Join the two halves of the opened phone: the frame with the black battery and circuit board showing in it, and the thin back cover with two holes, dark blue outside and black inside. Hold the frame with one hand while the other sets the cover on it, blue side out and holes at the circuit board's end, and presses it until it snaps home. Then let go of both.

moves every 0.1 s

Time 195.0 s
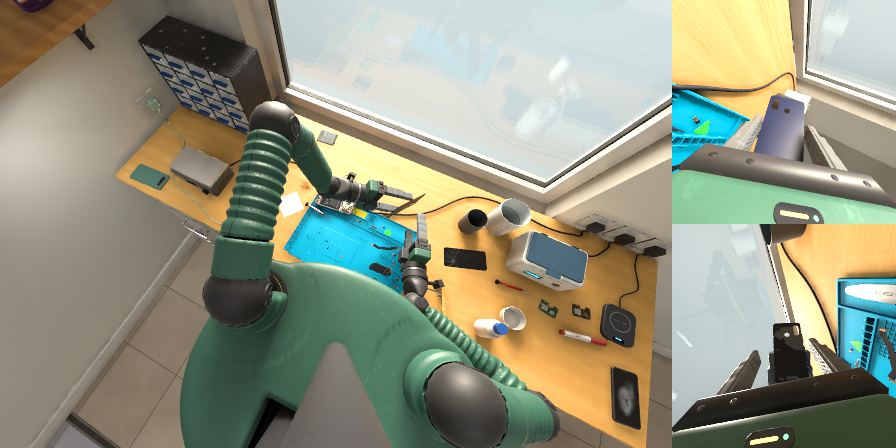C567 R567691330516525595486596477082e610664210 L560696350594534494535407509072e474598343

R490500505505486487500 L470501507512508498500
R491501504505486487500 L471500507512507498500
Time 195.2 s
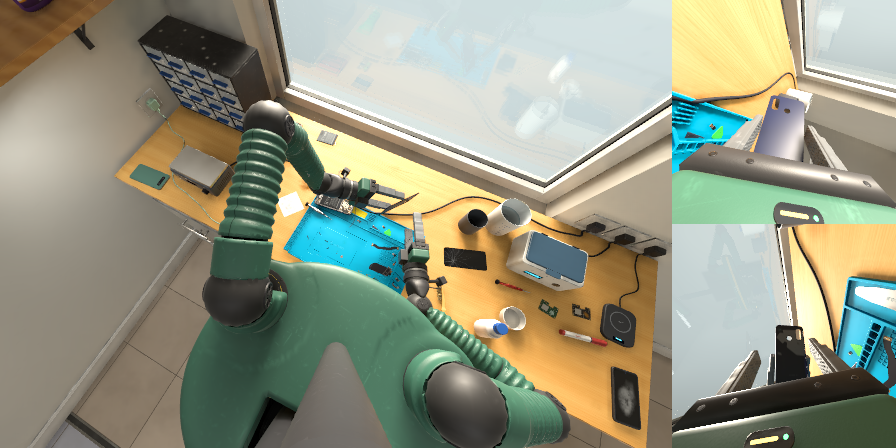C567 R565691332509521597497598479082e612661211 L554697351594534492534406499072e471599343

R491501504505486487500 L472500507512507499500
R490500504504486487500 L471501507512508499500
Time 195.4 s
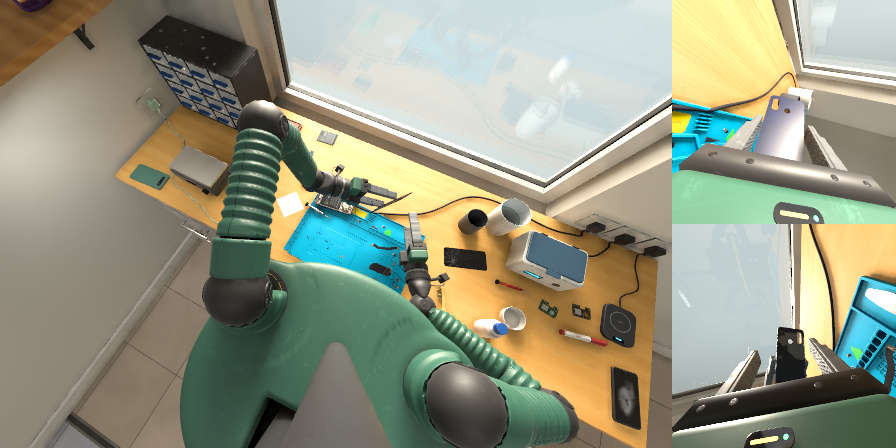C567 R563692333501517599509598483082e615658212 L548697353593534490533406489072e468599343

R490501504504486487500 L471501507512508499500e492503501
R490502505505486487500 L472501507511508499500e493503501
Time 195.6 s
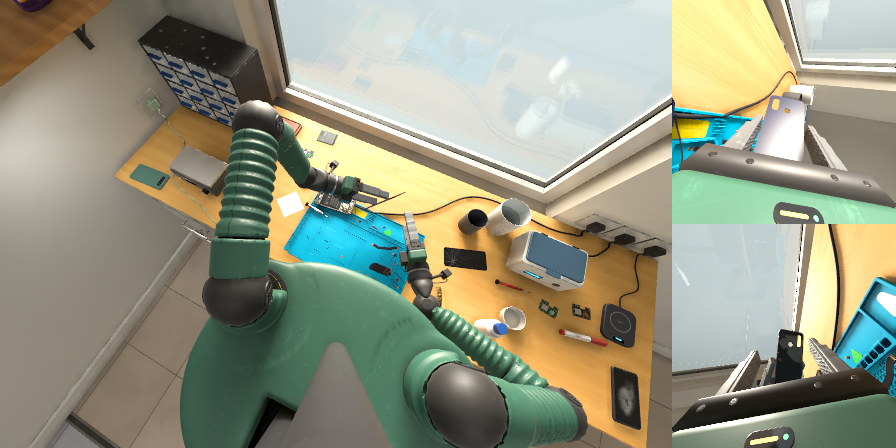C567 R561692334492514599519597487082e617656213 L542697355593535488532407479072e466599344

R490501505505487487500 L473501507511508499500e492503501
R489501505505487487500 L473501507512507499500e490504501
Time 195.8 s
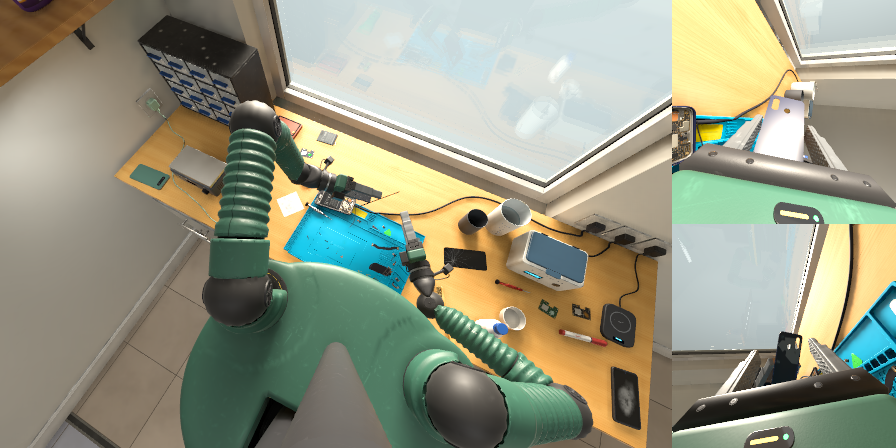C567 R559693335484512598530595493082e618654215 L537698356592535485530409470072e465599344

R488503505504486487500 L473501506512507498500
R487504506504486487500 L474501506512508498500
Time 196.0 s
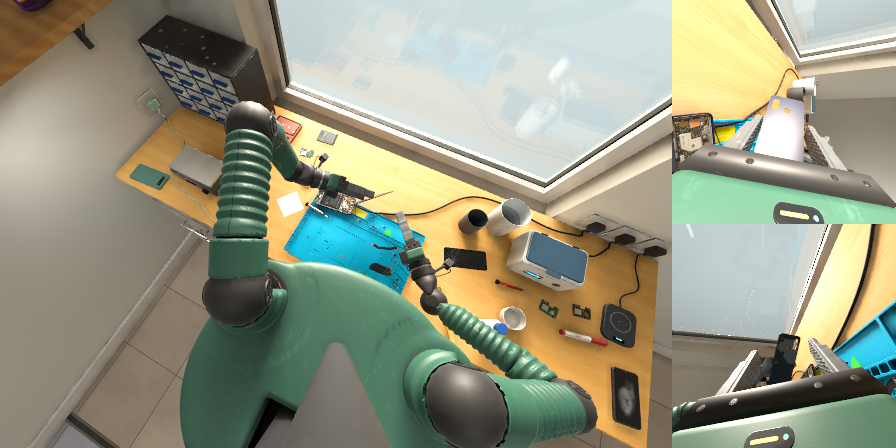C567 R557693336478511597537593498082e620652218 L532698357592536484528411463072e462600344

R487504506504487487500 L475502506511508499500
R487504506505487487500 L476502506511507499500
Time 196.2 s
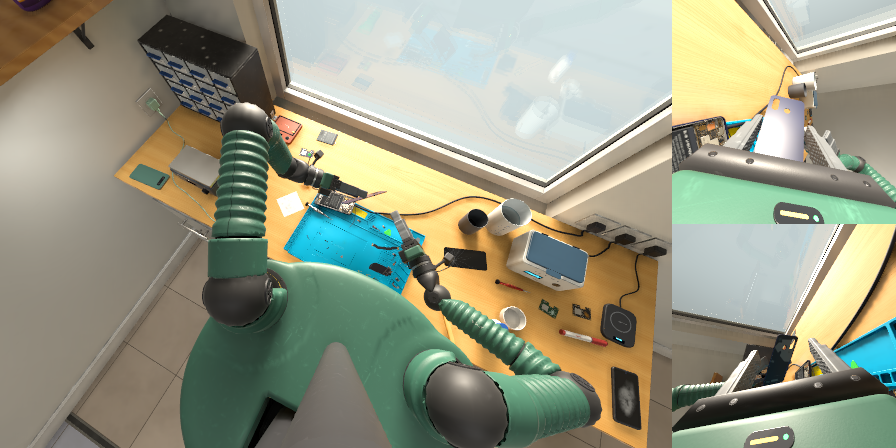C567 R554694337469510595545589505082e621651221 L527699359592536482524415454072e460601344

R487503506505486487500 L477502506512507499500
R486504506505486487500 L478502506512508499500
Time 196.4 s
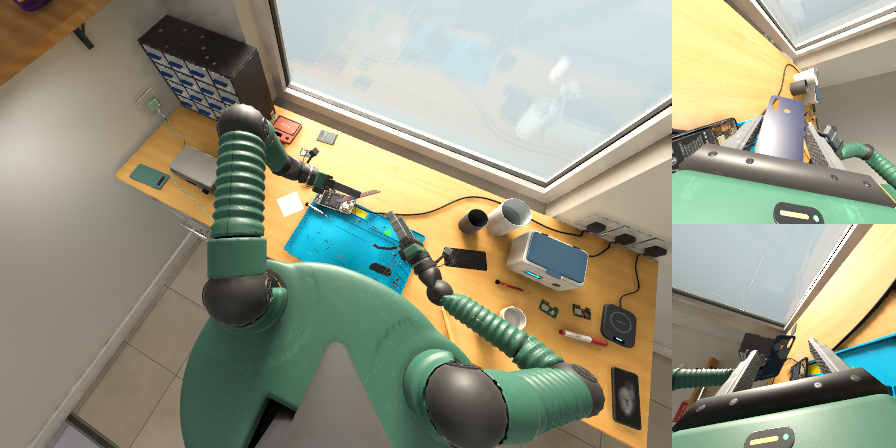C567 R552696339462510592553584513082e622648226 L522699360591537480521419446072e458602344

R486504507504486487500 L478503506512508499500
R486505507504487487500 L478503506512507499500
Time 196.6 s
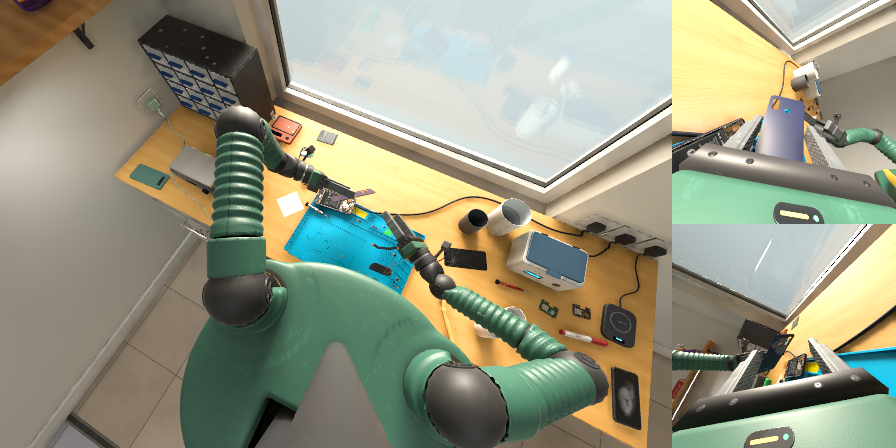C567 R548697341451512587560577523082e624646232 L516700362590538478516425436072e456603344

R485506507504487487500 L479503505512507499500
R484506507505487487500 L480502505511508499500
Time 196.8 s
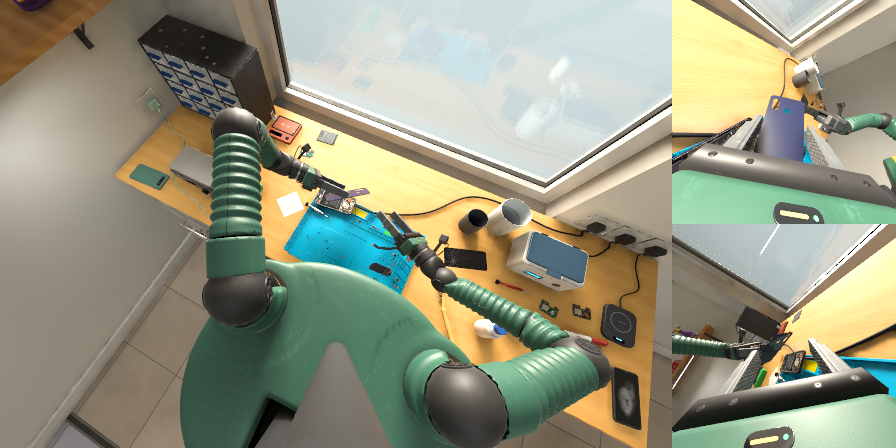C567 R545699342445514582564570531082e624642238 L512701363589540476512431429072e454604344

R485506508505486487500 L480503505511508499500
R485506508504486487500 L481503505512507499500
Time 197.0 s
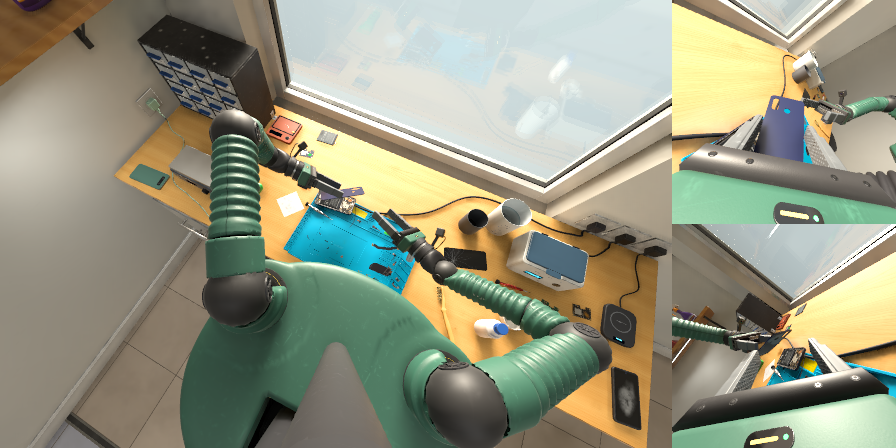C567 R542700344438516577567563540082e624639246 L508702364588541474507437423072e453605344

R484507508504487487500 L481503505512507499500
R484508508504487487500 L482503505512507499500
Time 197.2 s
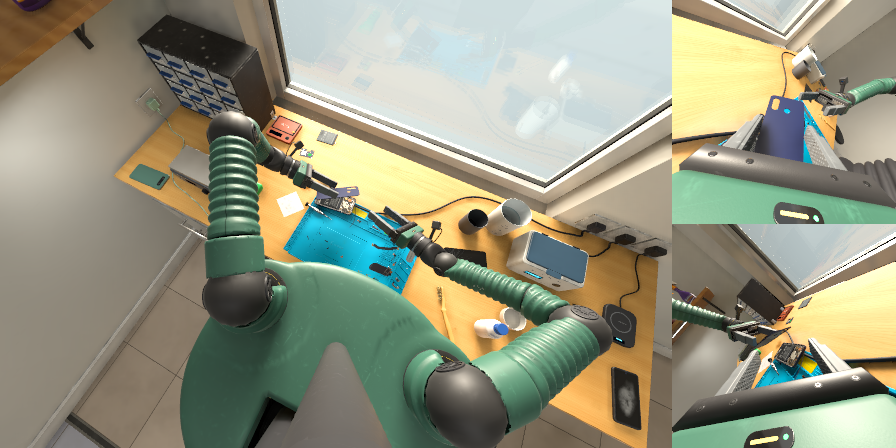C567 R539702346433520571568555549082e623635253 L504703365587543474503444417072e451606344

R484508508505487487500 L482504505512508499500
R485508508505487487500 L483504505512508499500
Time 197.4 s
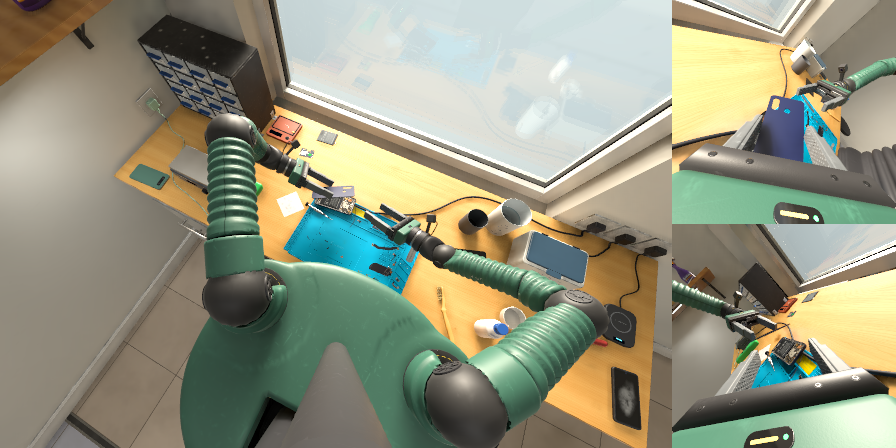C567 R536704348428524565568547557082e620632261 L500704367585544473498451413072e450608344

R485508508504487487500 L483504505512507499500
R484508509504486486500 L483503505512507499500
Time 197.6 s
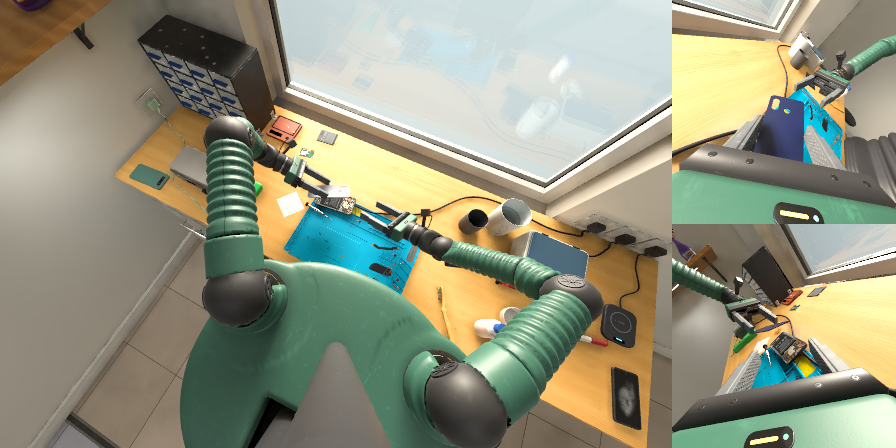C567 R532706349425529559566539565082e617629267 L497705368584546472492459409072e448609343

R484508509505486486500 L483504504511508499500
R485508509505487487500 L484504505511508499500
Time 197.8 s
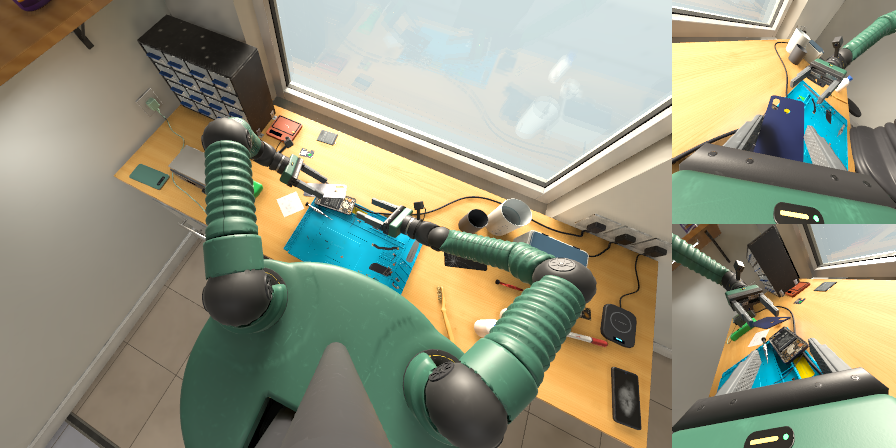C567 R529708352422535552562530573082e613625275 L493706369583548471487466407072e447610343

R486508509504487487500 L484504505512507499500
R485508509504487487500 L484503505512507499500
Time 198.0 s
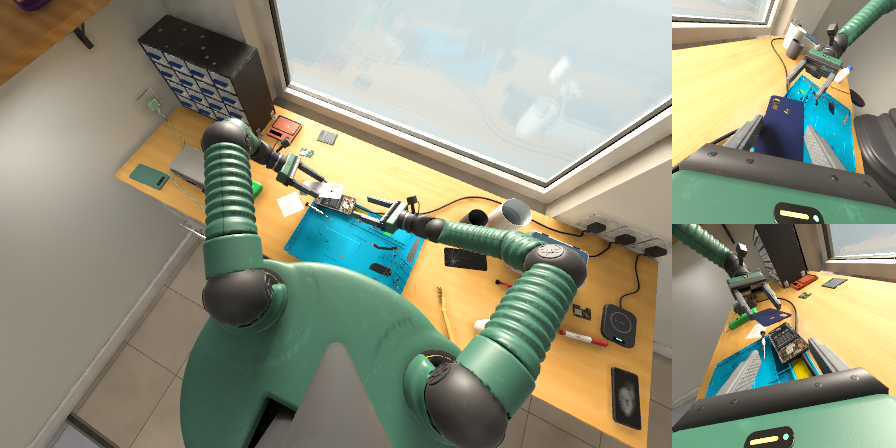C567 R527710353421539548559524578082e608622281 L491707370582549471483472405072e446612343

R485508509505487487500 L483503505512507499500
R486508508505487487500 L483503505512507499500
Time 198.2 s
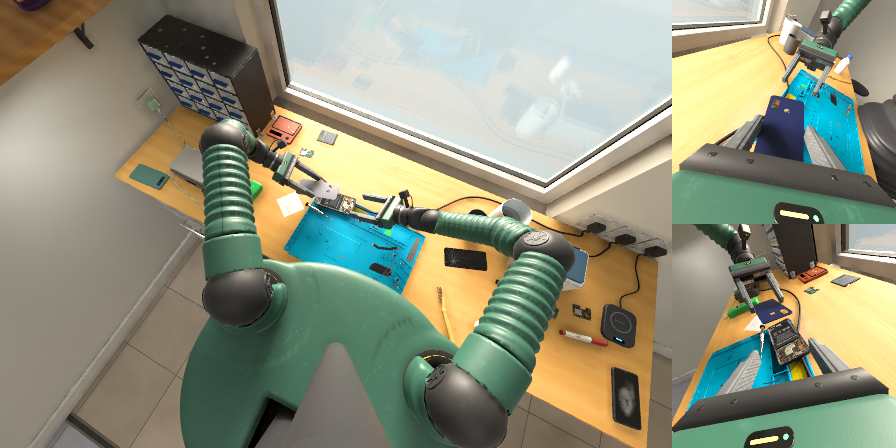C567 R524712355421545541552516584082e602619287 L487708371581551471478481404072e444613342

R486509508504487486500 L483504505512508499500
R488507508504488487500 L486504504511507499500
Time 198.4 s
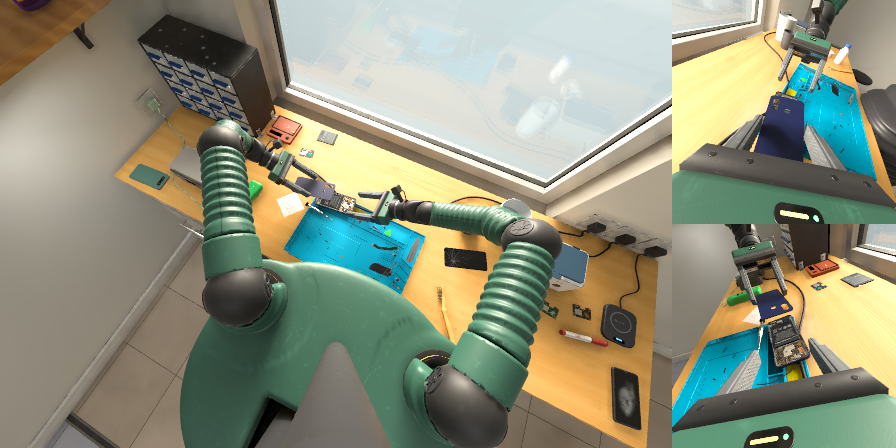C567 R520714358422553534543507590082e595616292 L483710373580553471471492405072e443615342

R490505507504491490500 L489502503509505499500
R494503504503494494500 L493500502506503500500
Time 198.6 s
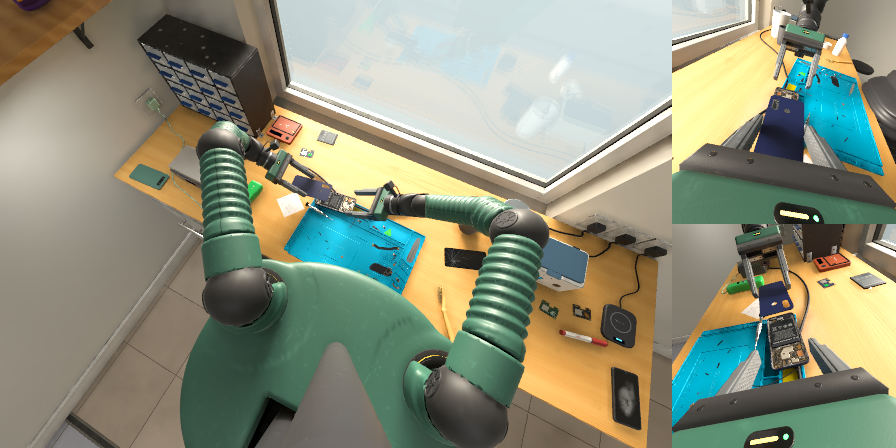C567 R518716359424558530537501593082e590615295 L480711374579554471467498406072e442616341

R498501500501497497500 L497499499
hold
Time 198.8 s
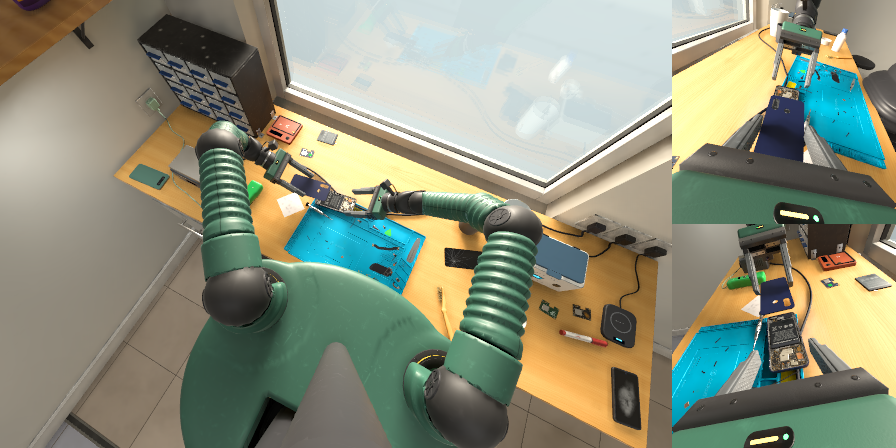C567 R517716360424559528534499594082e588614296 L479711374578555472466500406072e442616341

hold
R500498499 L501498499
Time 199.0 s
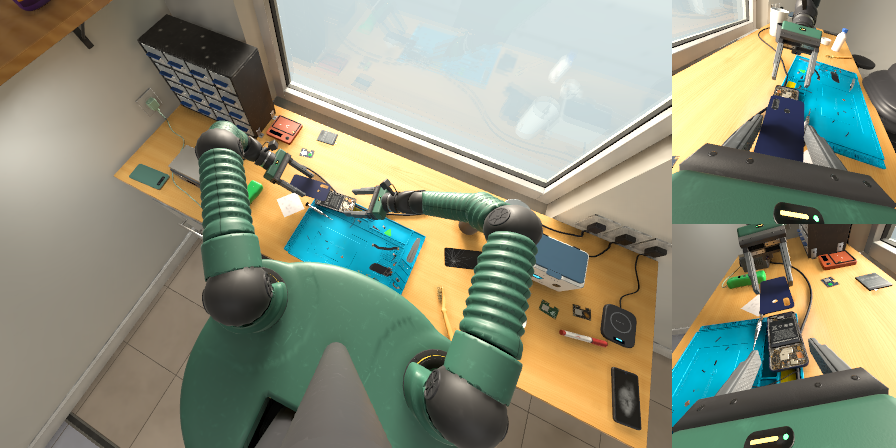C567 R517716360425559528534499594082e588614296 L479711374578555472466500406072e442616342

hold
hold
R501498498 L501498498
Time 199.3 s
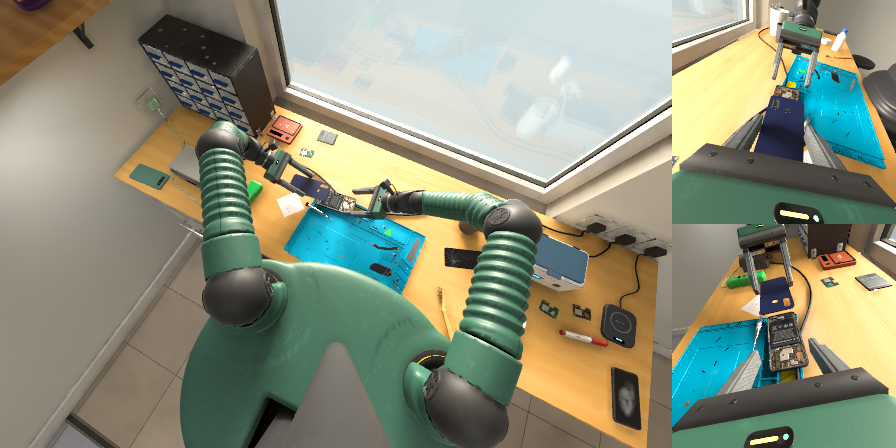C567 R517716360425559528534499594082e588614296 L479711374578555472466500406072e442616341

L502498498
hold
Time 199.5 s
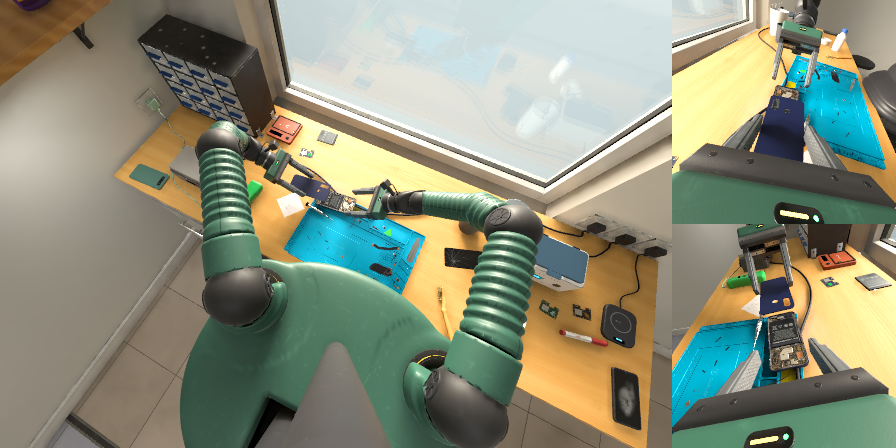C567 R517716360425559528534499594082e588614296 L479711374578555472466500406072e442616342

hold
hold
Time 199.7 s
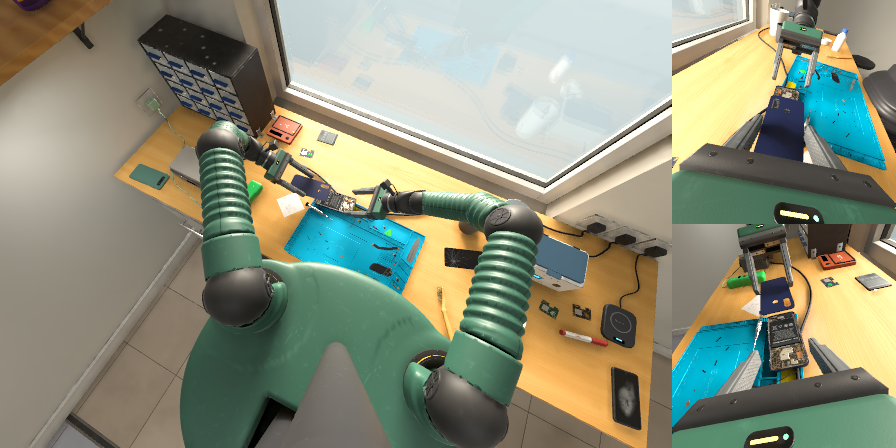C567 R517716360425559528534499594082e588614296 L480711374578555472466500406072e442616342

R500501500499500500500 L508500496
R499504501499501500500 L517503493
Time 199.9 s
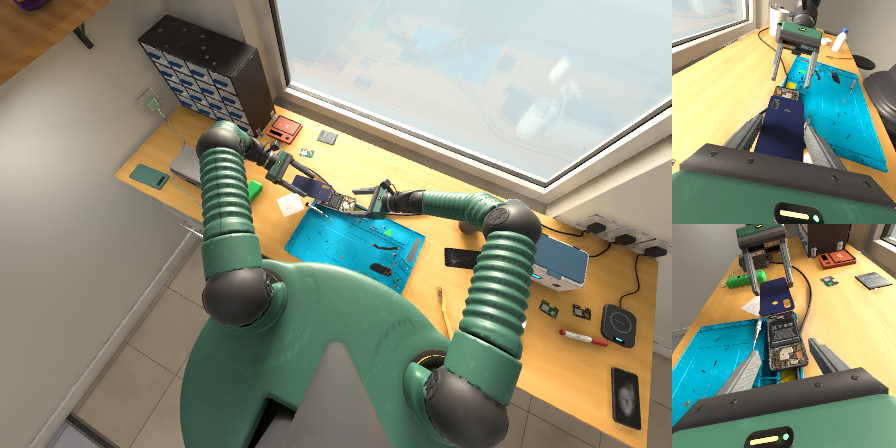C567 R517717360425560528534500594082e588614296 L482712373578555472466500406072e442615342

R498506501499501501500 L524505490e515499505
R499506501 L528507489499501500500e517500503
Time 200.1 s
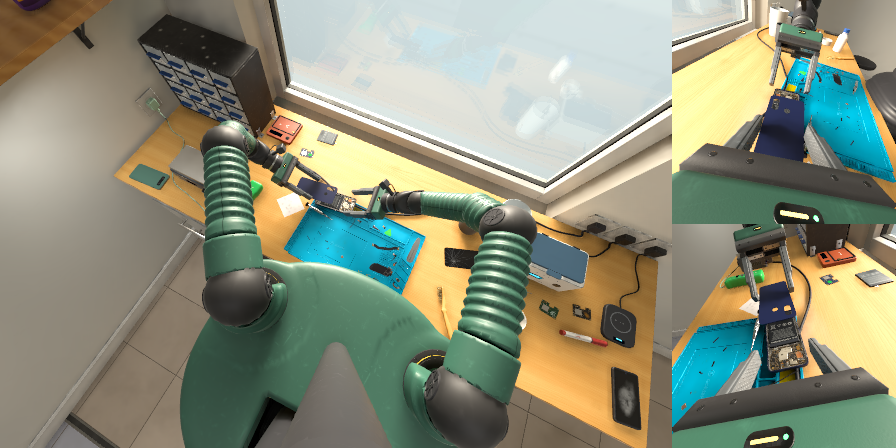C567 R517719360424559528535501594082e587616296 L487713371578555471466500406072e445615342

R500505500499500500500 L530508488
R500504499 L530508488
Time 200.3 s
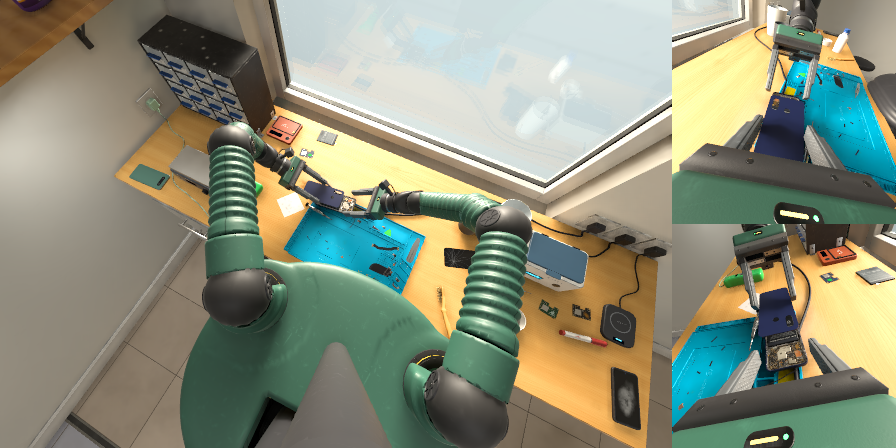C567 R516720361424560527535502594082e586617297 L493716369578555470465499406072e448615343

R499504498 L527507489
R499503499 L523507490
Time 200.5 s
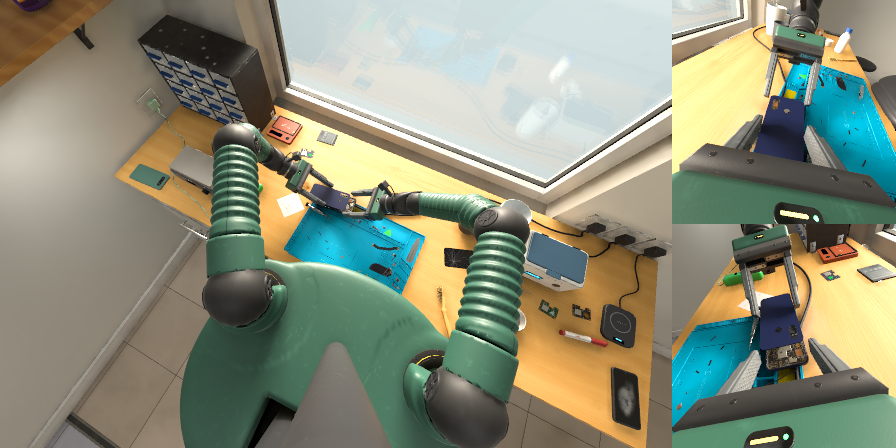C567 R516721361424560527535502594082e585618297 L498717367578555470465499406072e451615343

R499502500 L517507493
R499503499 L512506495
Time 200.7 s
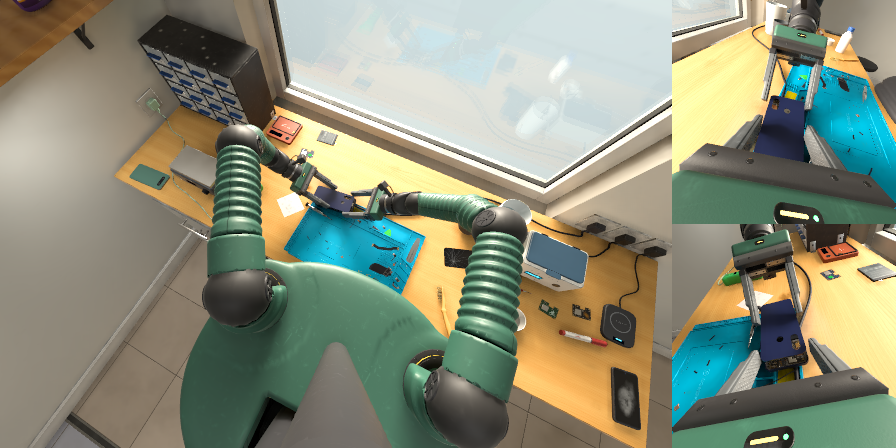C567 R516722361424560527535502594082e585619297 L501719366578555470465499406072e452615344

R500502499 L507504496
R500501499 L504503497
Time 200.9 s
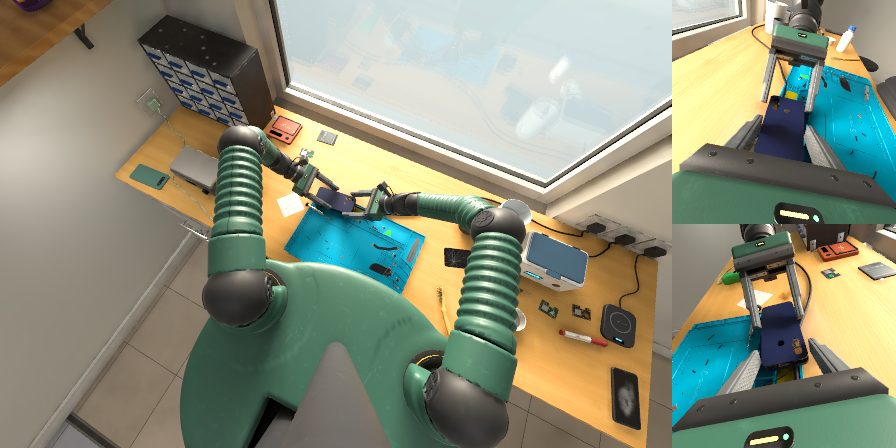C567 R516723361424560527535502594082e585620297 L503720366578555470465499406072e453616344

L502501498
hold
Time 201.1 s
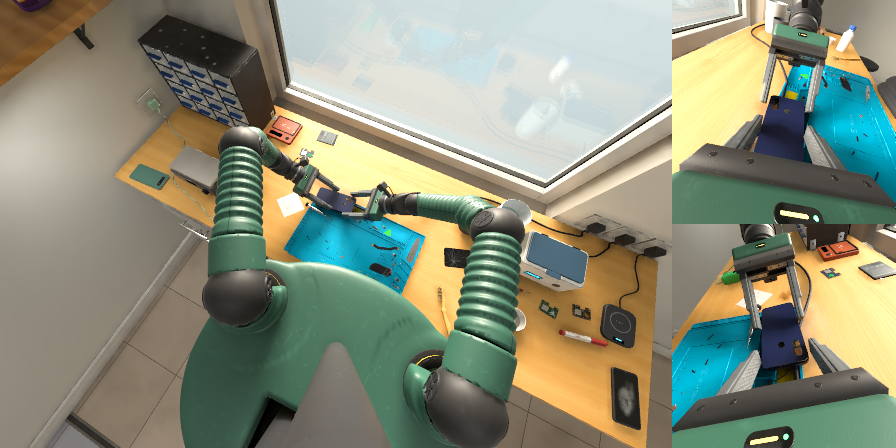C567 R516723361425560527535502594082e584620297 L503721365578555470465499406072e453617344

hold
hold
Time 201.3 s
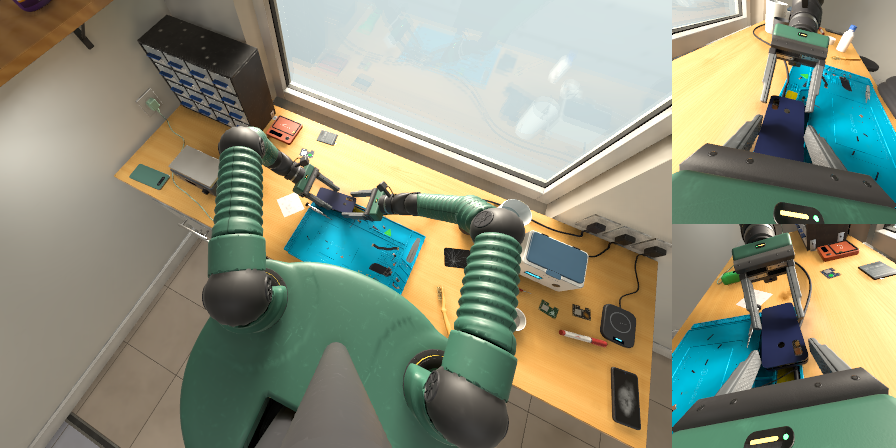C567 R516723361425560527535502594082e584620297 L503721365578555470465499406072e453617344

R501499499500500500489 L501498498500500501500
hold
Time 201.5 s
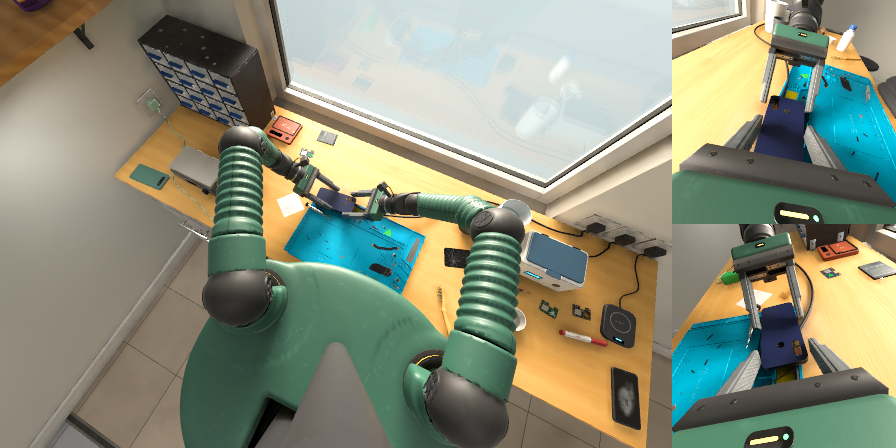C567 R516723361425560527535502594082e584620297 L503721365578555470465499406072e453617344

R500498498 L501500499
L500501499
